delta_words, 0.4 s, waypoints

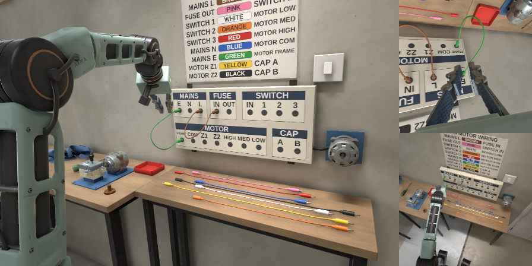R -129 115 887, 4 64 77, -100 1 5, 18. Base. Camera 412, -1 23 97, 100 6 0

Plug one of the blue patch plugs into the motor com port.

R right 22 down 84 near 46 ccw 26 open 1 B500500500
